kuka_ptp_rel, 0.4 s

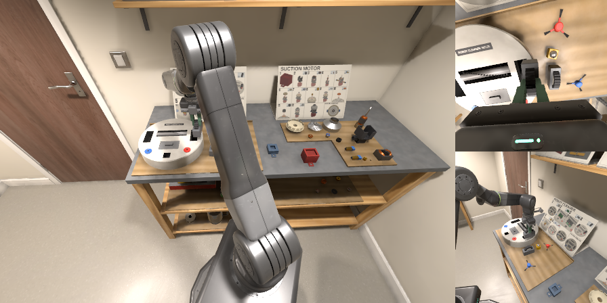R joints -52 46 65 0 68 32, 480 428 149, 0 0 -100, 34 -94 0, 17. Torso joints 491. Base. Camera -95 33 683, 63 26 -73, 38 -92 0

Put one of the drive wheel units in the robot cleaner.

PTP_REL {A1 -1.66, A2 1.56, A3 -1.11, A4 0.22, A5 -0.47, A6 -3.67}
GRIP(0.0)
